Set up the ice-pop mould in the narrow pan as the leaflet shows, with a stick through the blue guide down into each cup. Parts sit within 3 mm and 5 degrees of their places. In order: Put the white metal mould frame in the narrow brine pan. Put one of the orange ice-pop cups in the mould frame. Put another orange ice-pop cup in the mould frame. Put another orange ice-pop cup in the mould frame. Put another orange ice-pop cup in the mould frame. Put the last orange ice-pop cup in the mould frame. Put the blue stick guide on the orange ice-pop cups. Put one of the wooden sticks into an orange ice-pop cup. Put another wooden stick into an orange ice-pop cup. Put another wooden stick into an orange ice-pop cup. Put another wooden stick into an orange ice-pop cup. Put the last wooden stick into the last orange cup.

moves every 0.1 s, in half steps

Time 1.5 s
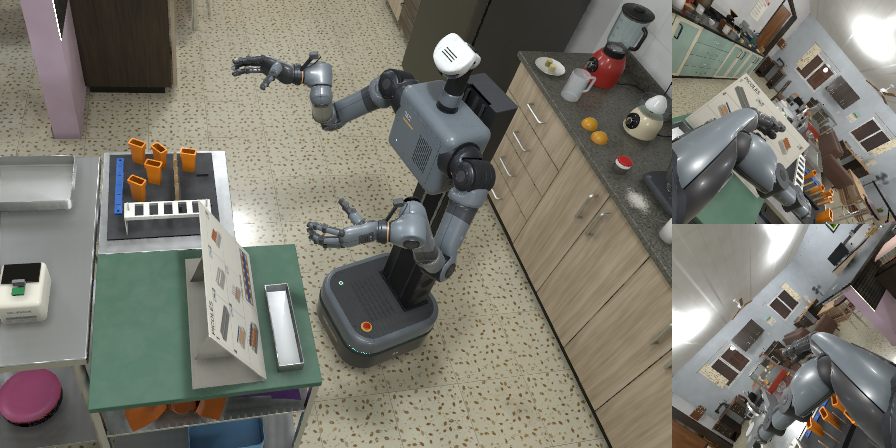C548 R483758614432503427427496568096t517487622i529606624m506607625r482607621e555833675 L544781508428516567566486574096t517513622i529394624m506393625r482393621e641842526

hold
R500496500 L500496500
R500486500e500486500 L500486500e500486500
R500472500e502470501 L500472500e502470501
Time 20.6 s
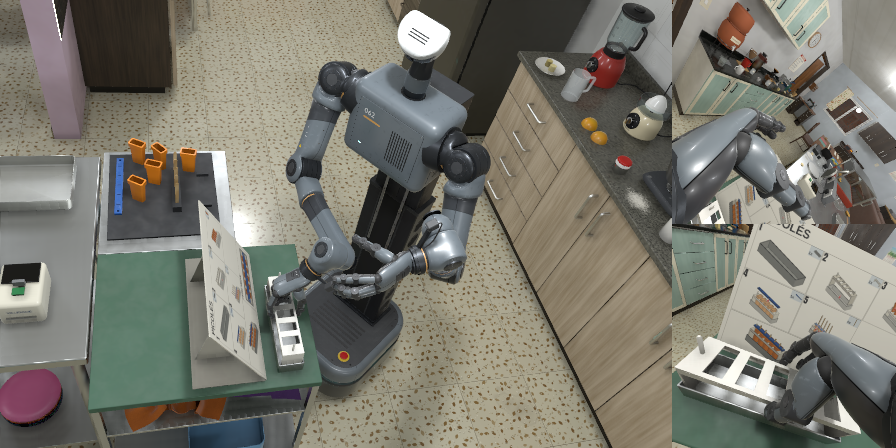C548 R526846473505597475401502489038t518508623i527580625m506545563r486543556e530808576 L551747446408516536534486593096t517513622i529394623m506393625r482393621e633808499

Rt500498500i500502500
R500500500t500495500i500506500m500500502r500499502
Rt500490500i501511500m500499505r500499505
Ri501512500m500498507r500498506
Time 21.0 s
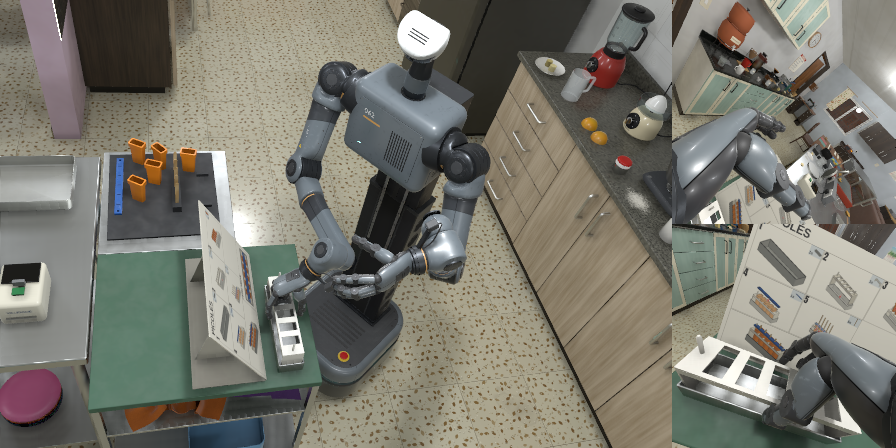C548 R526846473505597475401502489049t517501624i527589625m506544567r487541560e530808576 L550747446408516536534486593096t517513622i529394623m506393625r482393621e633808499

Rt500495500m500499507r500498506
R500496500i500503500m500500506r500499505
R500478503r500500504
R498460510501500499500
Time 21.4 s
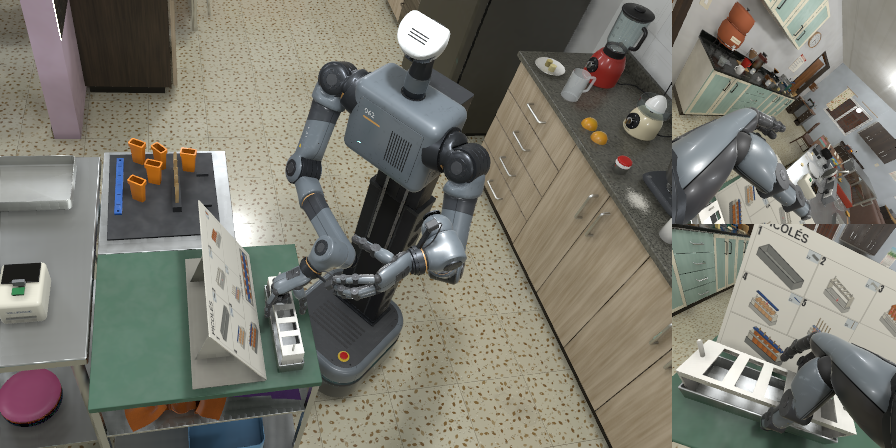C548 R526843473505597475401502489054t517498624i528594625m506544574r487540566e530808576 L550747446408516536534486593096t517513622i529394623m506393625r482393621e633808499

R490454531501502499500m500500501e485502516
R481456556500504500500
R473470580501506501500
R468486595501508501500
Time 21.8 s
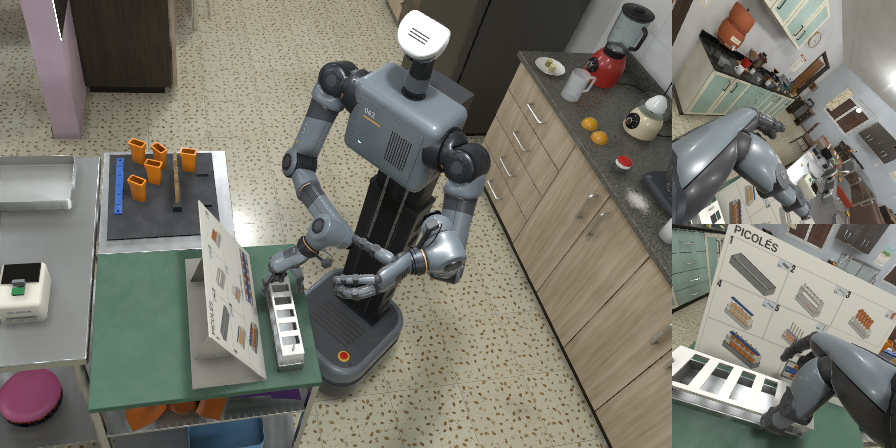C548 R521835487504597475400502492054t517498624i528594625m506543574r487540566e527811584 L550747446408516536534486593096t517513622i529394623m506393625r482393621e633808499

R466492602500508500500
R466494602500508500500e482514590
R465494601501508501500e482506590
R461494599503508500500e488502590
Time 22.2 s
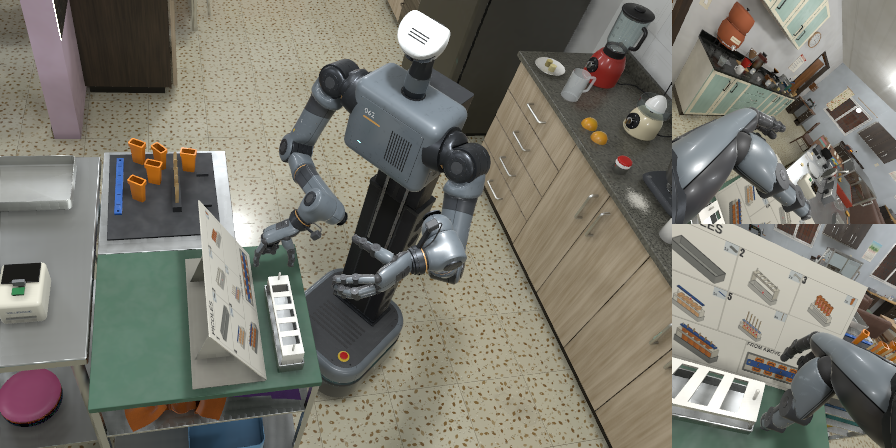C548 R514833509502597475400502498054t517498624i528594625m506543574r487540566e524814604 L550747446408516536534486593096t517513622i529394623m506393625r482393621e633808499

R457492597501508499500e492496592
R454492597500508500500e492490595
R448492591501508501500e492482592
R443492588501508501500e495476589
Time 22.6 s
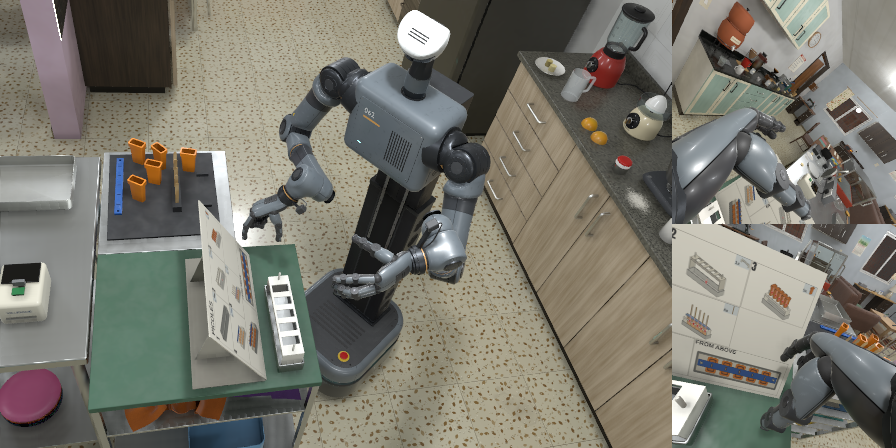C548 R503831529501597474400502504054t517498624i528594625m506543574r487540566e522812624 L550746446408516536534486593096t517513622i529394623m506393625r482393621e633808499

R437492585501508501500e498472586
R433492581501508501500e498468581
R428492575500510500500e500466574
R424492573500510500500e502464567
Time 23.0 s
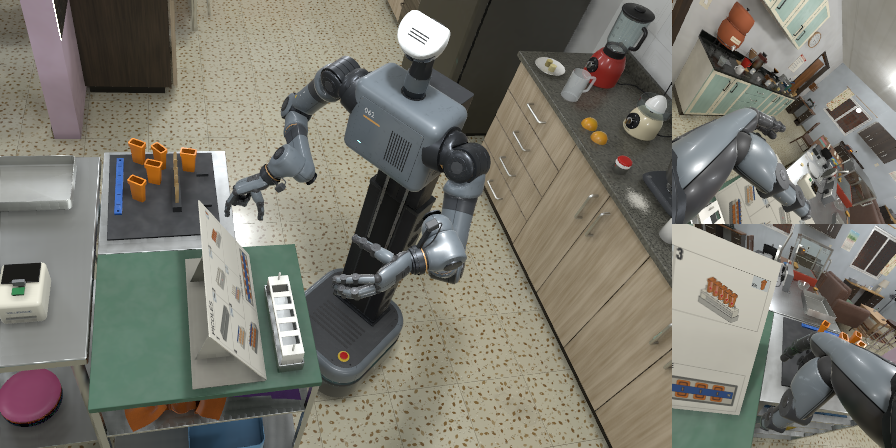C548 R488830547500597474401502510054t517498624i528594625m506543574r487540566e522805642 L550747446408516536534486593096t517513622i529394623m506393625r482393621e633808499

R419492569500508500500e502466558
R418490565501508501500e504468548
R415490562501508501500e504470540
R414492560500508503500e503472535
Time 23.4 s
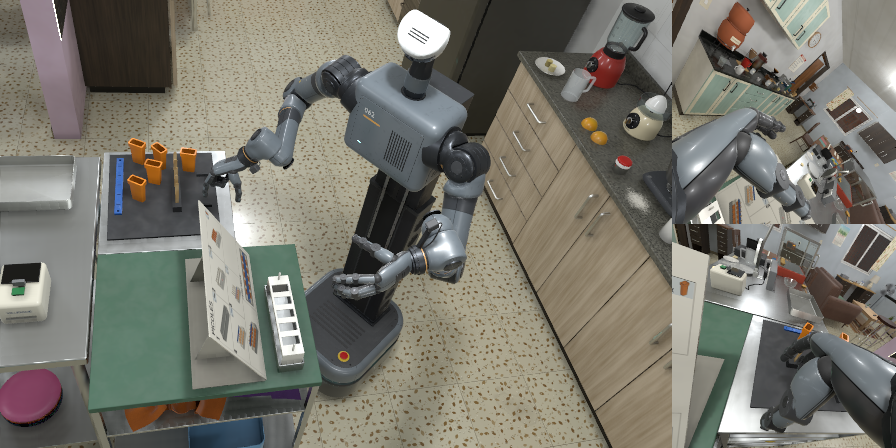C548 R470828561498597475401502516054t517498624i528594625m506543574r487540566e523797653 L550747446408516536534486593096t517513622i529394623m506393625r482393621e633808499

R414492563499510501500e502476528
R414490563500510500500e499480523
R415490562501508501500e497482517
R415490562501508501500e495484513
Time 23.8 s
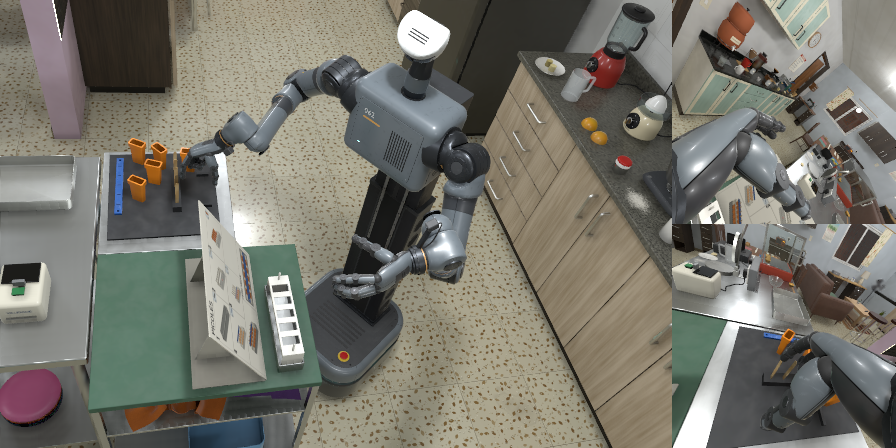C548 R451826575496597475402502522054t517498624i528594625m506543574r487540566e522793659 L550747446408516536534486593096t517513622i529394623m506393625r482393621e633808499

R415492562499508501500e493484510
R414492560499508501500e488484508
R414490563501510501500e483486502
R414490563501510501500e480488499
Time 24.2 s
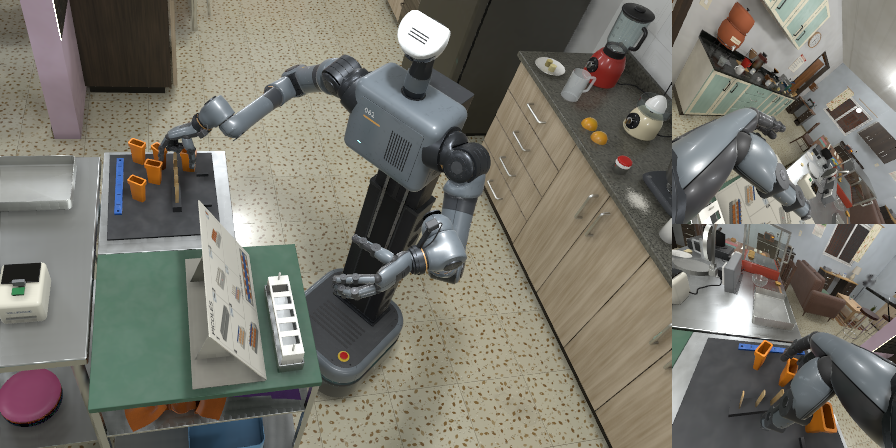C548 R432824588495597475404502528054t517498624i528594625m506543574r487540566e520789660 L550747446408516536534486593096t517513622i529394623m506393625r482393621e633808499

R415492562500508503500e479488498
R419496556500508503500e476488495
R430516548500508500500e481494491
R446538536500506500500e486504488
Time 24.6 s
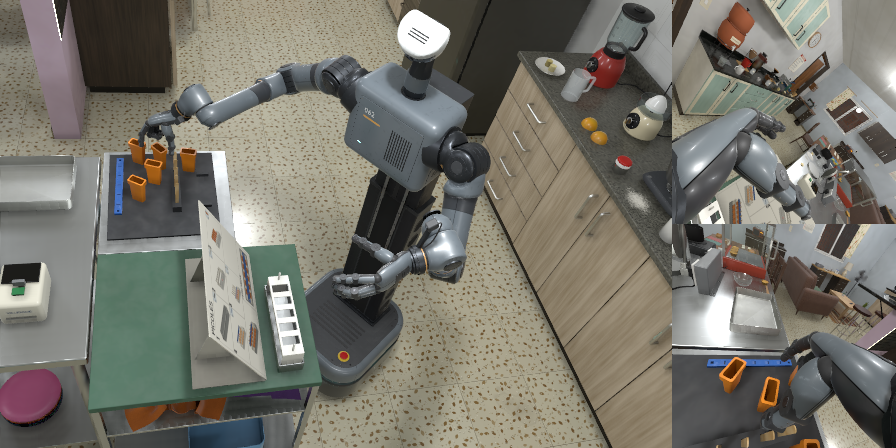C548 R417825599493597475406502533054t517498624i528594625m506543574r487540566e515787659 L550747446408516536534486593096t517513622i529394623m506393625r482393621e633808499

R469550520e496510490
R490546507
R500526500
R501508499
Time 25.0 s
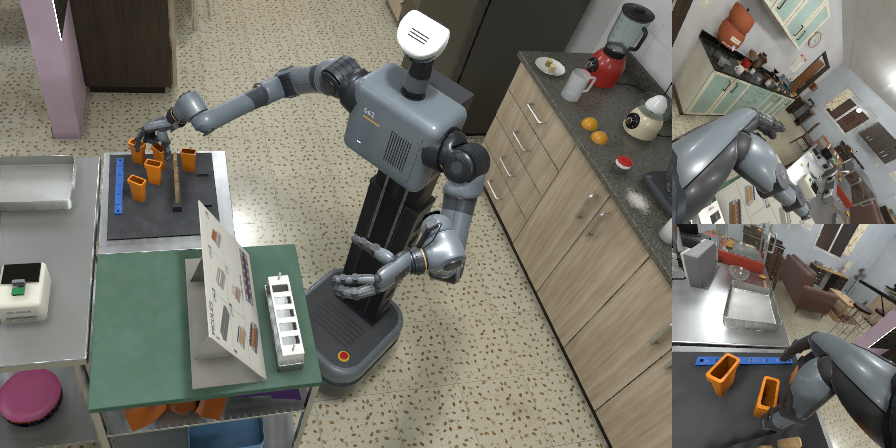C548 R413834602493597475406502534054t517498624i528594625m506543574r487540566e514789657 L550747446408516536534486593096t517513622i529394623m506393625r482393621e633808499

hold
hold
R500520497500496500500t500503500i500498500
R500538494500492500500t500505500i500496500
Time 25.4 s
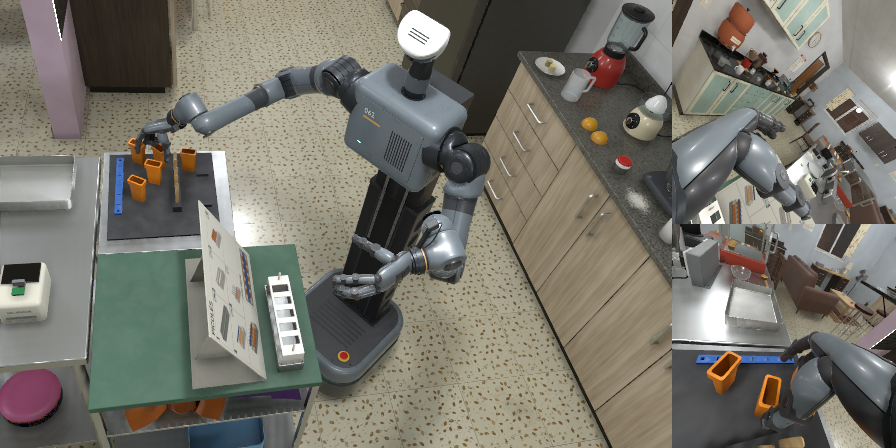C548 R413837601493597475405502532052t517500624i528593625m506543574r487540566e514789657 L550747446408516536534486593096t517513622i529394623m506393625r482393621e633808499

R500544494500490500500i500496500
R500538494500490503500t499505500i499496500
R500524497t499505500i499495500
Rt500505500
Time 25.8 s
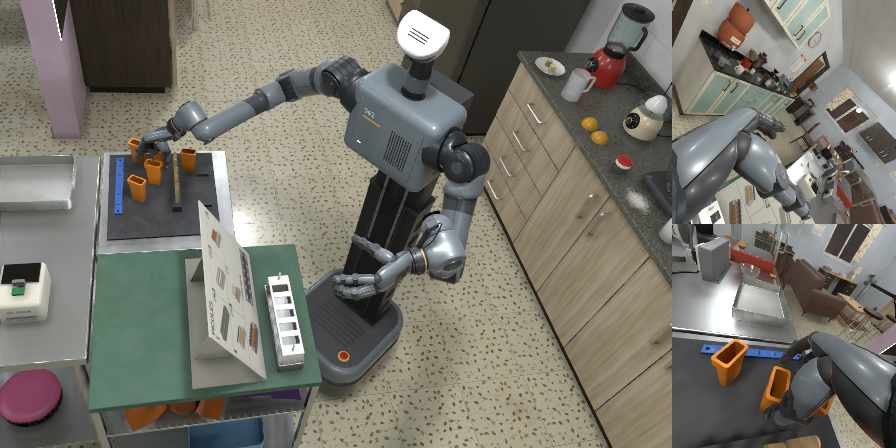C548 R413843600494597475404501527043t517506624i527587625m506543574r487540566e515791655 L550747446408516536534486593096t517513622i529394623m506393625r482393621e633808499

Rt500504500i499496500
Rt500503500i499496500
Rt500503500i500495500
Rt500503500i500495500
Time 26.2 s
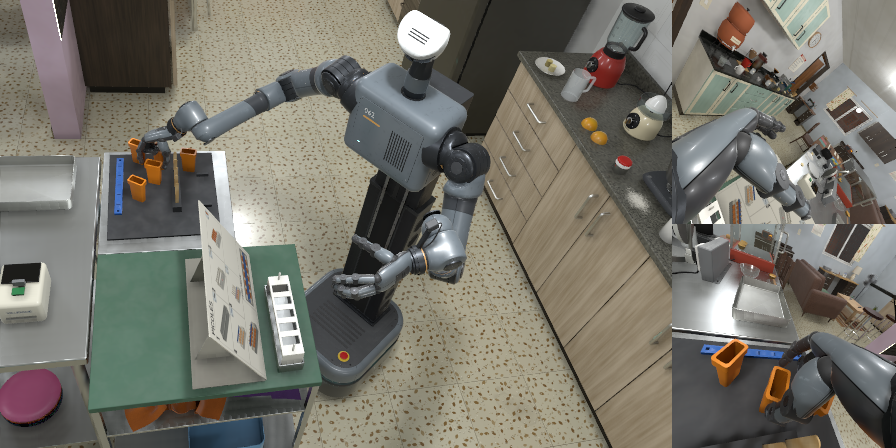C548 R413843600493597475404501527037t517509624i527582625m506544574r487540566e515791655 L550747446408516536534486593096t517513622i529394623m506393625r482393621e633808499

Ri500495500
Rt500503500i500495500
Rt500503500i500495500
Rt500503500i500495500
Rt500502500i500497500
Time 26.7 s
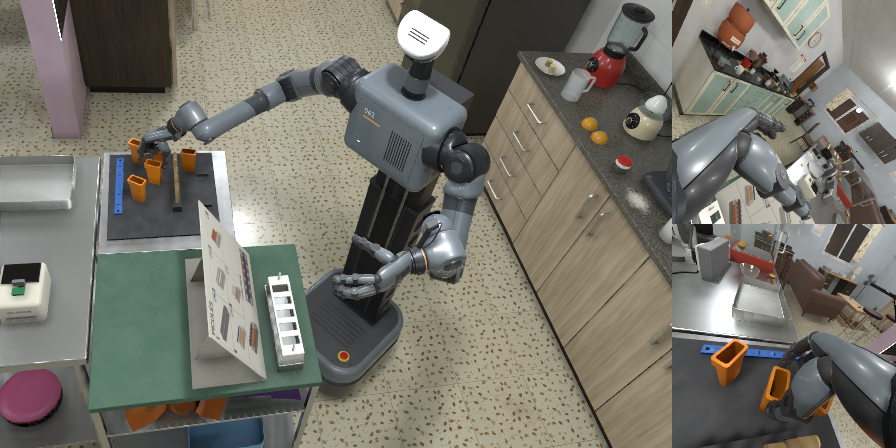C548 R413843600493597475404501527032t517511624i526576625m506544574r487540566e515791655 L550747446408516536534486593096t517513622i529394623m506393625r482393621e633808499

Rt500507500i499493499m500500498r500500498
Rt501511499i499489498m500500497r500500497
Rt501511499m500500497
R500496500t501513499i499487498m500500497r500500497
R500478500m500500497r500500497
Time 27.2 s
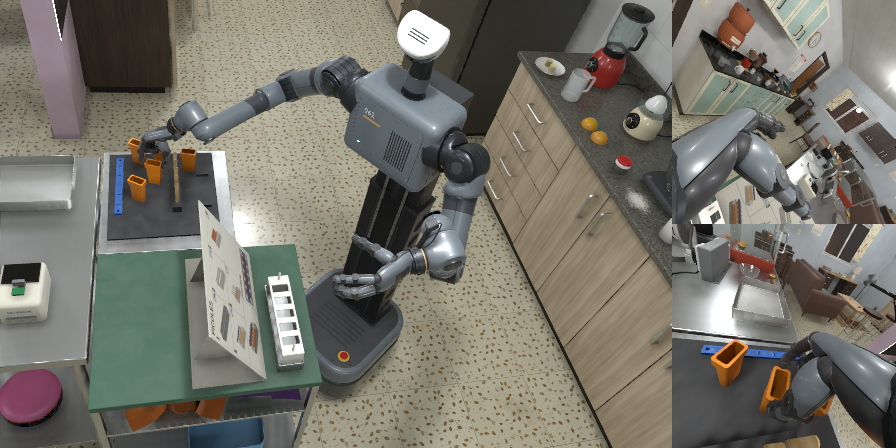C548 R413843600494597475404501527030t516513624i526575625m506544570r487540563e515791655 L550747446408516536534486593096t517513622i529394623m506393625r482393621e633808499

R500454500t502513499m500500497
R500428500m500500497r500500497e489472518
R501406501e484464521
R504394499m500500497r500501497e484464518
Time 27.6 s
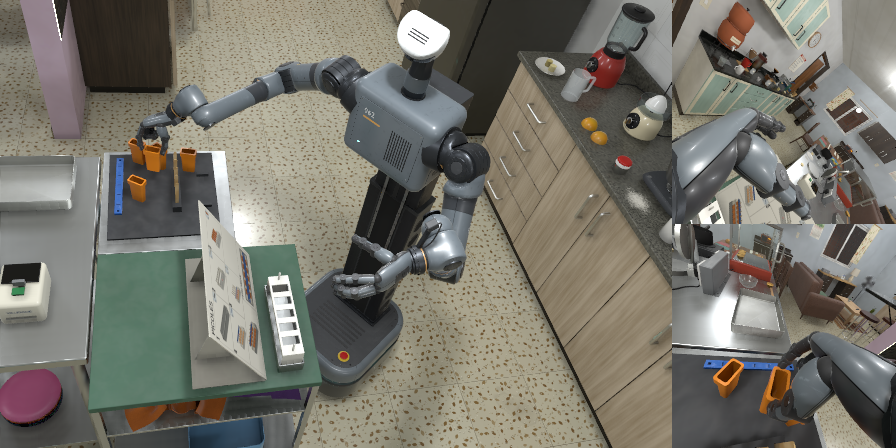C548 R413826601493596475404500527030t516513624i526575625m506544567r487540559e514786659 L550747446408516536534486593096t517513622i529394623m506393625r482393621e633808499

R507394496e482466513
R519396488500498497500
R538406479t503513499m500501498r500501499
R559428464500496500500
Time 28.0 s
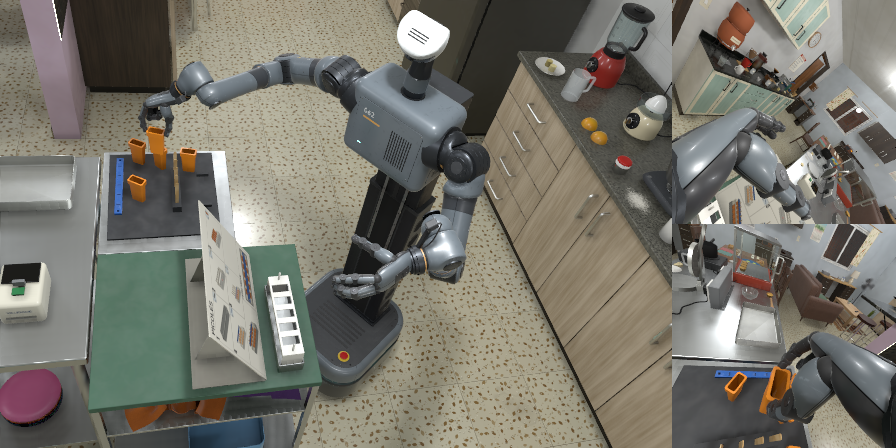C548 R418804597494597474404501526031t516513624i526575625m506544564r487542557e511780662 L550747446408516536534486593096t517513622i529394623m506393625r482393621e633808499

R578454455500494500500
R588480448500494500500e515500511
R593500444500494500500
R594510443501494499500
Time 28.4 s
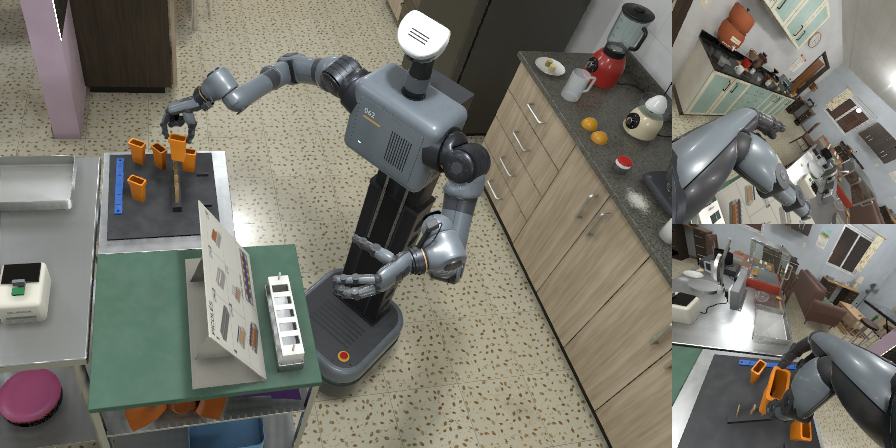C548 R438801586494597474402500522031t516512624i526575625m506545564r487542557e515781664 L550747446408516536534486593096t517513622i529394623m506393625r482393621e633808499

R593512444500494497500
R590514441499494499500e501504499
R586514443500494500500e508538476
R564510457e538610424
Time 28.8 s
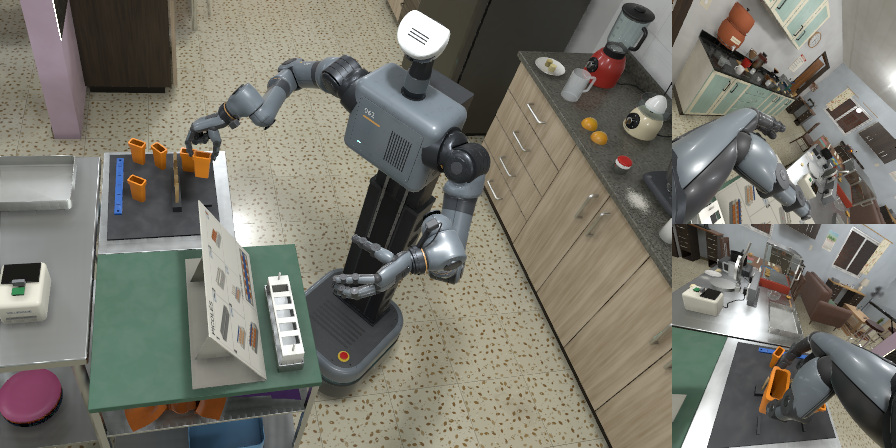C548 R456803574495597475402500518031t516512624i526575625m506545564r487542557e516785662 L550746446408516536534486593096t517513622i529394623m506393625r482393621e633808499

R542506466499498499500e560636391
R534506469500496497500e558608392
R531506471e550574407
R529506473e545552423
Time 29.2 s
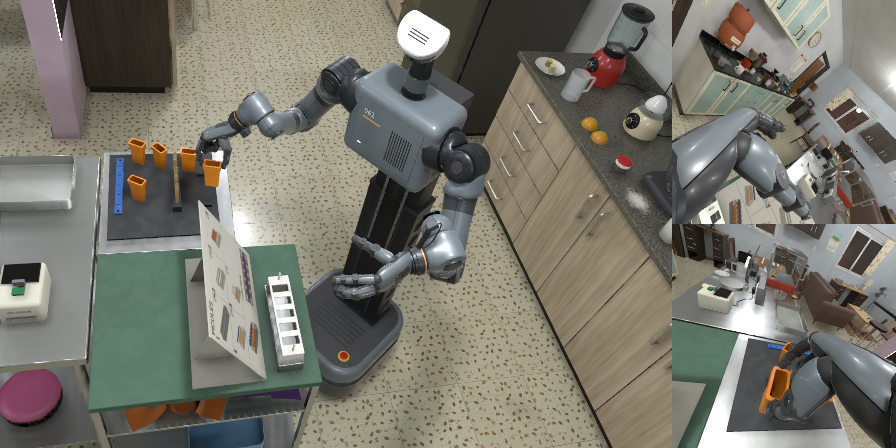C548 R464804567496597474401501517031t516512624i526575625m506545564r487542557e528808640 L550747446408516536534486593096t517513622i529394623m506393625r482393621e633808499

R540506463500498500500e544540430
R559510443500494500500e535530438
R569510425500494500500e516518453
R568512418500494500500e512514448
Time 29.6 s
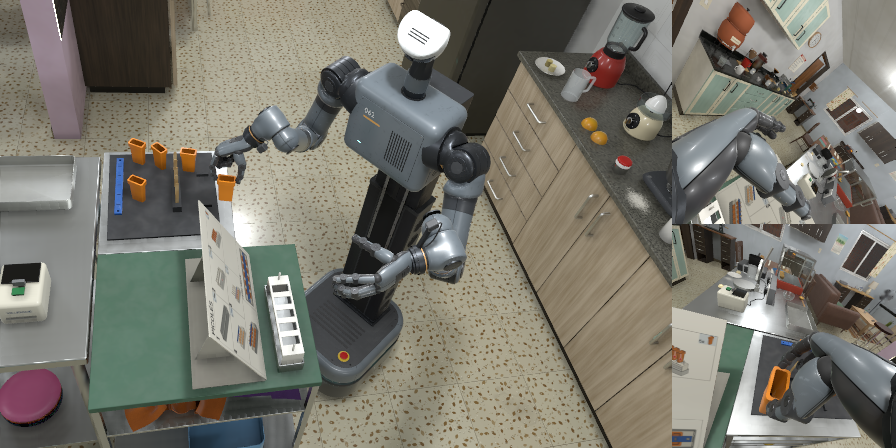C548 R476806554496597474401500513031t516512624i526575625m506545564r487542557e535815627 L550746446408516536534486593096t517513622i529394623m506393625r482393621e633808499

R563512412499494499500e517514436
R559512410499494499500e510512434
R556512407500494500500e487504444
R552512406500494500500e478500444
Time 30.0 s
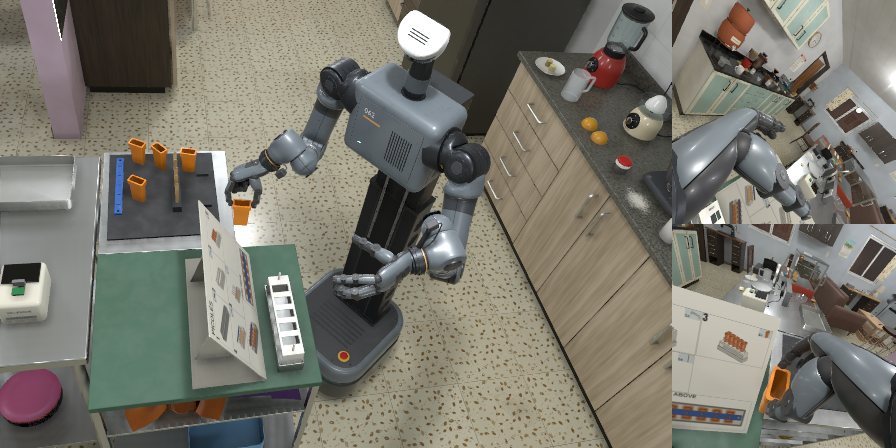C548 R489809534497597474400500509031t516512624i526575625m506545564r487542557e536817614 L550747446408516536534486593096t517513622i529394623m506393625r482393621e633808499

R549510406499494499500e485498437
R549510406499492499500
R549510406500492500500
R549510406500494500500
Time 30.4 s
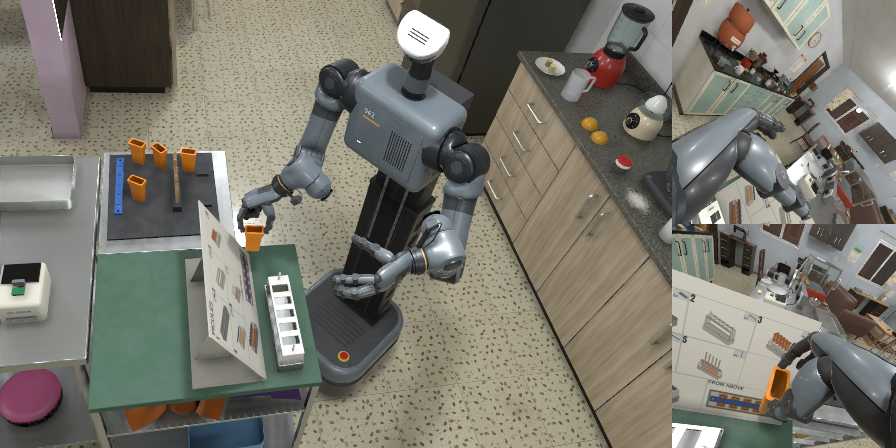C548 R500811513499597474400500504031t516512624i526575625m506545564r487542557e534816600 L550747446408516536534486593096t517513622i529394623m506393625r482393621e633808499

R549510406499494499500
R549510406499494499500e505484432
R548510404499494499500e500480435
R548510404497494500500e481474436
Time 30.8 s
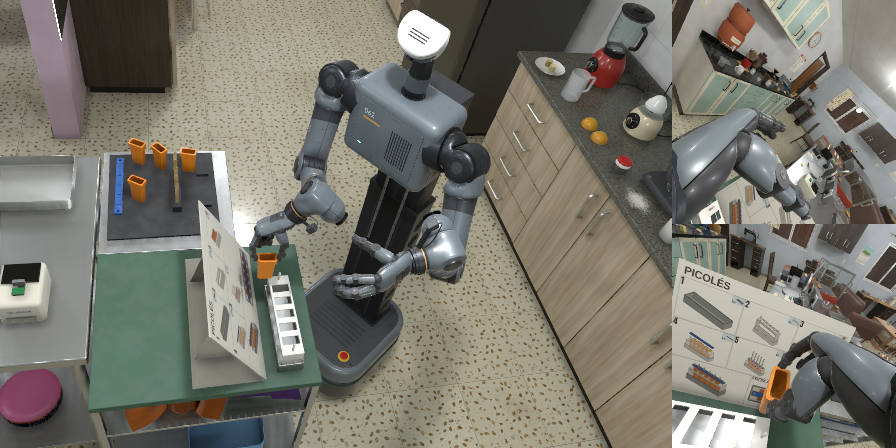C548 R510813492501597474400501500031t516512624i526575625m506545564r487542557e535813584 L550747446408516536534486593096t517513622i529394623m506393625r482393621e633808499

R550512404497494500500e462466435
R548512407500494500500e464458432
R546510406500494500500e470452429
R548508404499492499500e473444427
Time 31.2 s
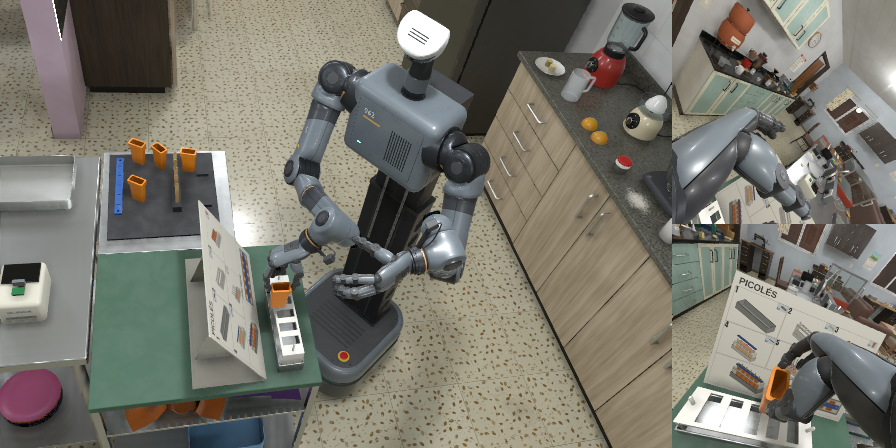C548 R521816471501597475400500496031t516512624i526575625m506545564r487542557e529804569 L550747446408516536534486593096t517513622i529394623m506393625r482393621e633808499

R548510407499492499500e477438428
R545508410499494499500e486430429
R534514428e491438443
R522524456497498497500e493460466
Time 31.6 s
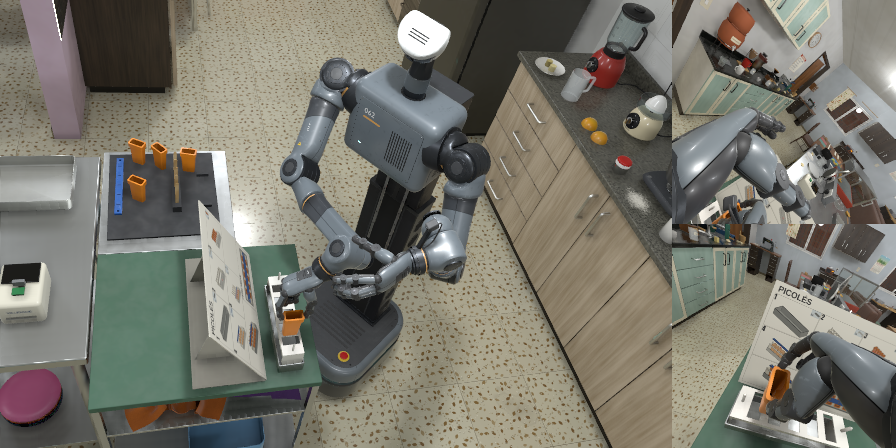C548 R530819454501597475400500492031t516512624i526575625m506545564r487542557e526790553 L551747446408516536534486593096t517513622i529394623m506393625r482393621e633808499

R511524479e493482487
R502510493499498499500
hold
R499500501
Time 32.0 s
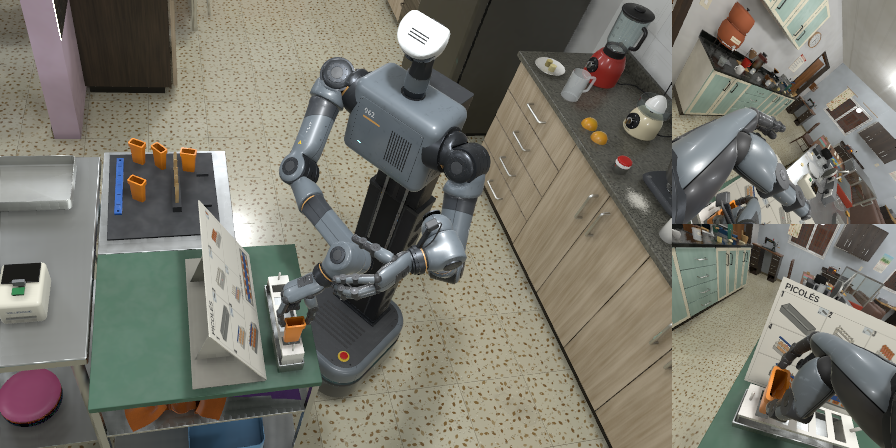C548 R531821452502597474400500491031t516512624i526575625m506545564r487542557e525787551 L550747446408516536534486593096t517513622i529394623m506393625r482393621e633808499

hold
hold
R500502500499500499500
R500508500500500497500e492494500
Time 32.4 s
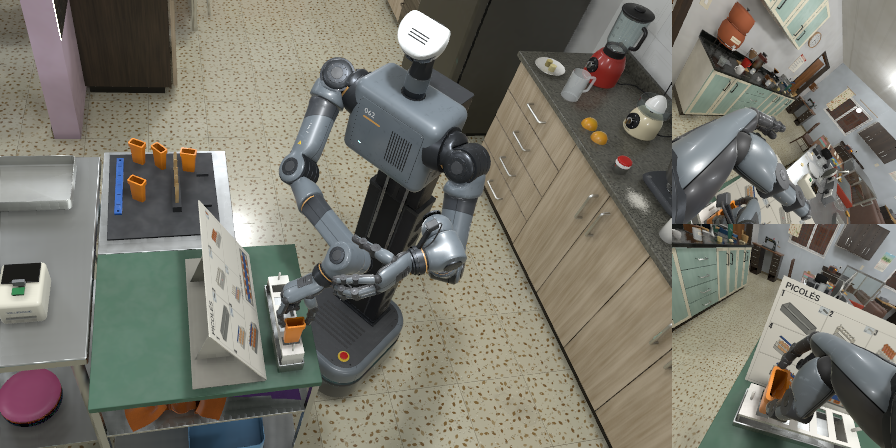C548 R531822452503596474400501491031t516512624i526575625m506545564r487542557e525787552 L550747446408516536534486593096t517513622i529394623m506393625r482393621e633808499

R500522500e485490498
R500540500e486492499
R497554500e490498501
R497558500e493496501
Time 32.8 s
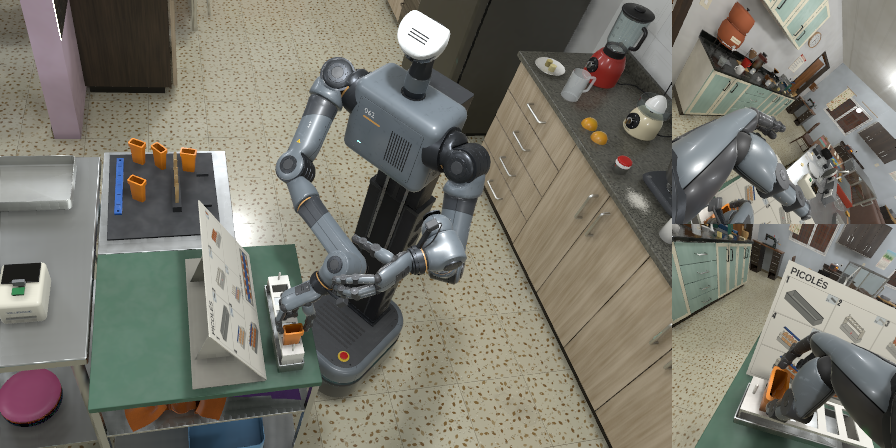C548 R531830452504597474400501491031t516512624i526575625m506545564r487542557e522786552 L550747446408516536534486593096t517513622i529394623m506393625r482393621e633808499

R500554500e496494498
R500544500e499498499
R499532501
R501522501e500498500
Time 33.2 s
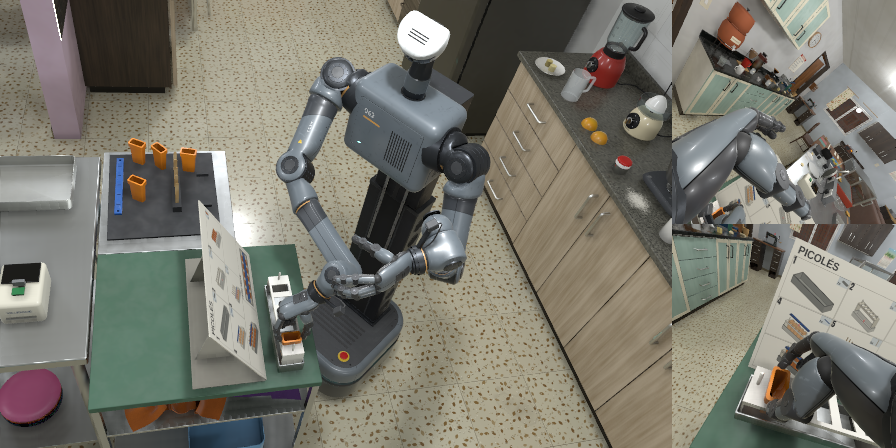C548 R531841452504597474400502491031t516512624i526575625m506545564r487542557e522786551 L550747446408516536534486593096t517513622i529394623m506393625r482393621e633809499

R500512500e499494499
hold
hold
hold
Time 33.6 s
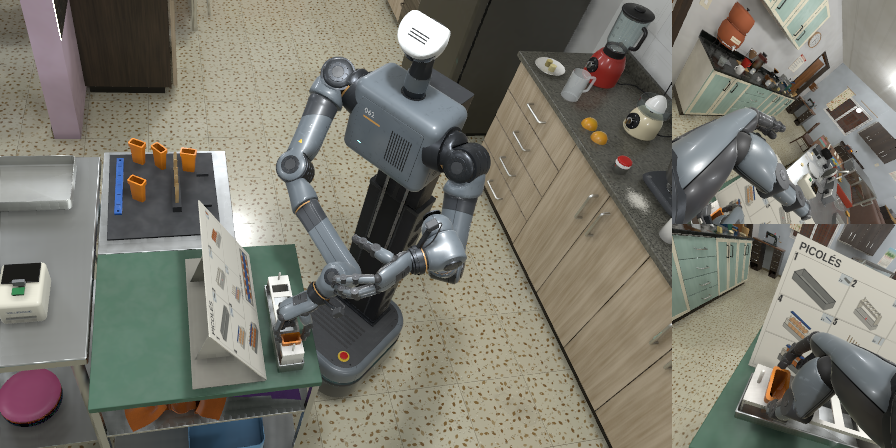C548 R531842452504597474400502491031t516512624i526575625m506545564r487542557e522785551 L550747446408516536534486593096t517513622i529394623m506393625r482393621e633808499

R500500500497500500500t502510499i499491498
Rt501503500i500497500
Rt500499500i500501500
Rt500499500i500501500
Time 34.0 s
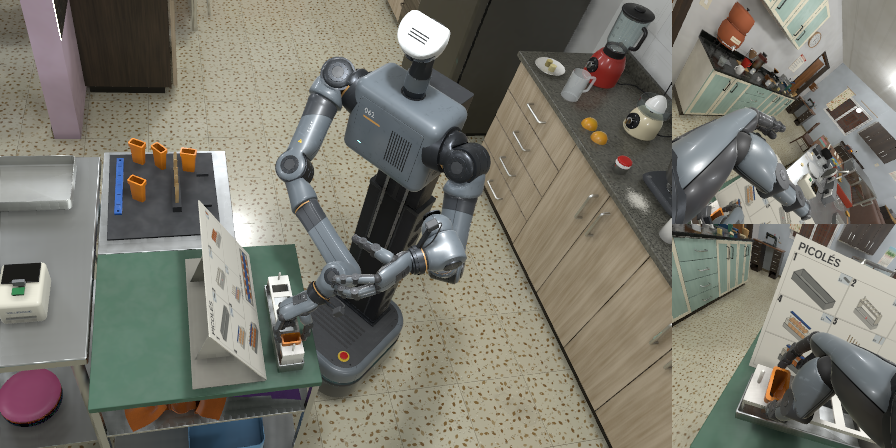C548 R531842452504596473400502491033t516511624i526577625m506545564r487542557e522785551 L550747446408516536534486593096t517513622i529394623m506393625r482393621e633808499

Rt500498500i500502500
Rt500498500i500502500
Rt500494500i500507500m500500502r500499501
R500496503t500490500i501512500m500499506r500499505
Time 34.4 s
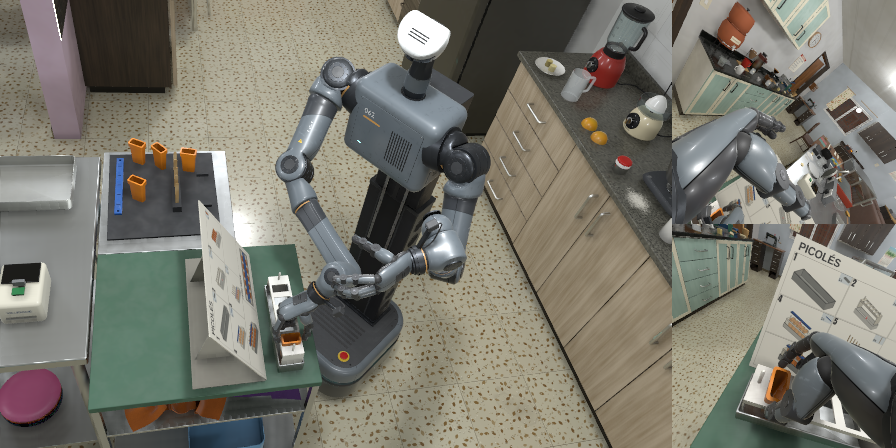C548 R531842452504596473400502491040t516507624i527582625m506545565r487542558e522785551 L550747446408516536534486593096t517513622i529394623m506393625r482393621e633808499

R500478503t500487500i501515500m500500506r500499505
R498460510t501492500m500500506r500499506
R494454532501502499500t501498500m500500505r500499505
R491460560503504500500m500500504
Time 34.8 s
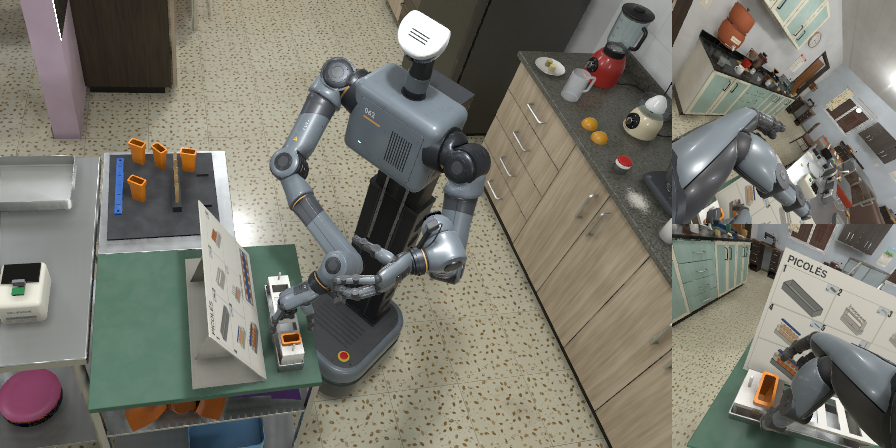C548 R530833457504596473400502492055t517498624i528594625m506544573r487540565e518785553 L551747446408516536534486593096t517513622i529394623m506393625r482393621e633808499

R484476586501506501500m500500503r500500502e447522552
R480492600500508500500r500500501
R480502605501510499500
R482502607503508500500
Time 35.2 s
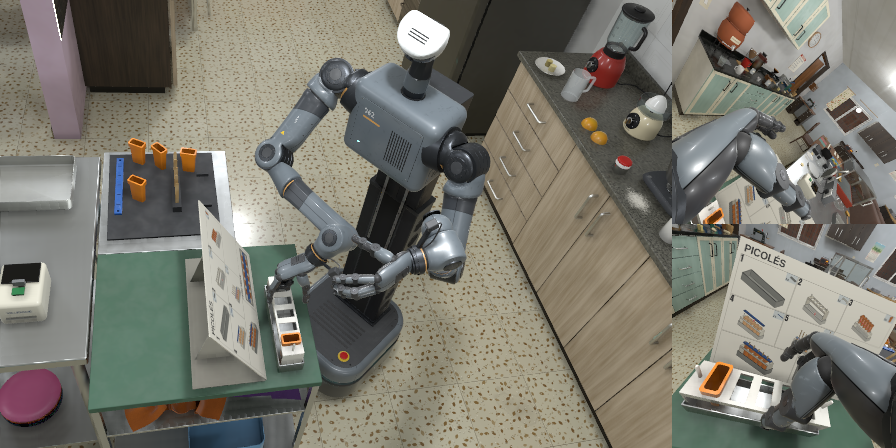C548 R526831478502596473400502498054t517499624i528594625m506544575r487540566e507792568 L550747446408516536534486593096t517513622i529394623m506393625r482393621e633808499

R482502607501508501500e463522578
R482502607501508501500e464516579
R479502607503510500500e470514582
R473502607503510500500e474510587
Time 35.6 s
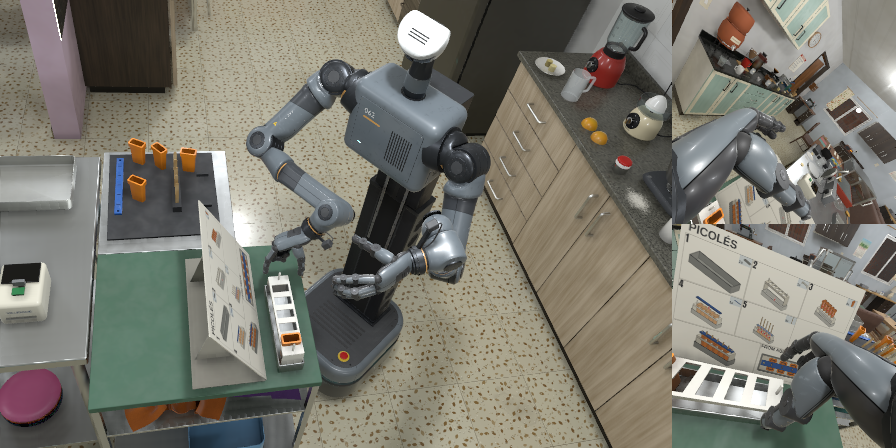C548 R522831501500596473400502505054t517499624i528594625m506544575r487540566e499796586 L550747446408516536534486593096t517513622i529394623m506393625r482393621e633808499

R466502602503510500500e472502591
R461502599503510500500e472494594
R450500596501510499500e473484598
R440500588500510500500e473474601
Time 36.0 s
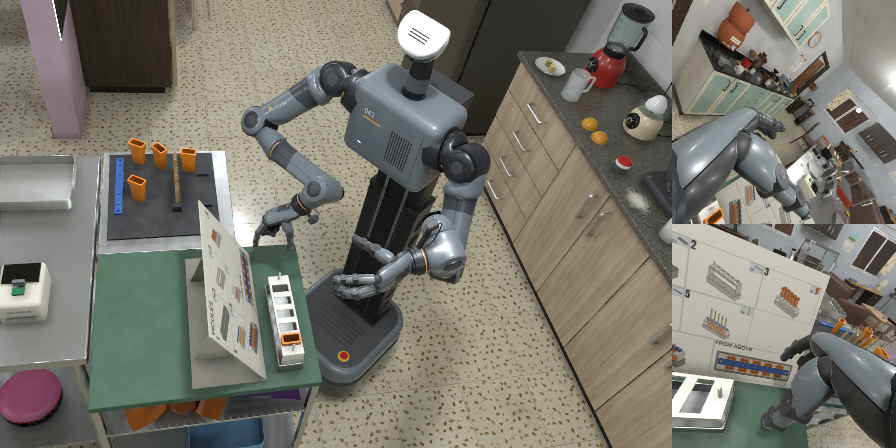C548 R512831522499596473401502512054t517499624i528594625m506544575r487540566e493794606 L550747446408516536534486593096t517513622i529394623m506393625r482393621e633808499

R432500582501510501500e476464598
R425500575501510501500e481454594
R418498568501510501500e484444589
R413498559500510500500e486438579
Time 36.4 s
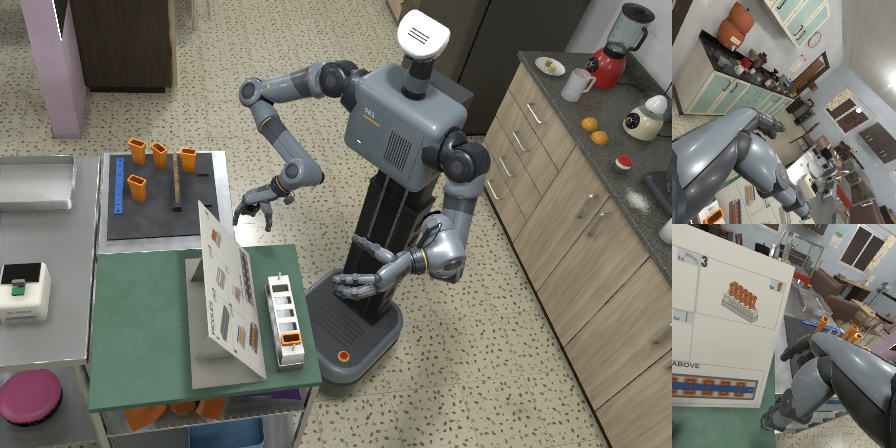C548 R495831538496596474402501519054t517499624i528594625m506544575r487540566e489784627 L550746446408516536534486593096t517513622i529394623m506393625r482393621e633808499

R407498553500510500500e489434570
R406498549501510501500e492436559
R405498547501510501500e494432552
R403498546500510500500
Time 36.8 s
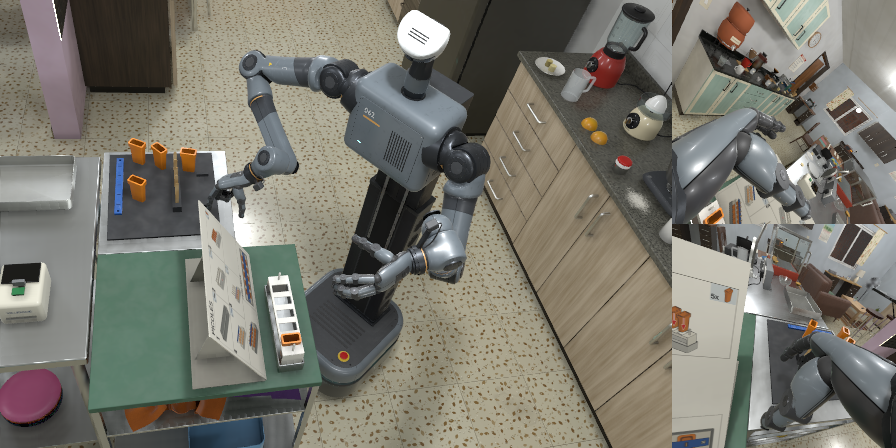C548 R474831549495597475403501526054t517499624i528594625m506544575r487540566e487770641 L550747446408516536534486593096t517513622i529394623m506393625r482393621e633808499

R403496546500510500500
R403496546500508500500
R405496547500508500500
R405496547501510501500e499446514
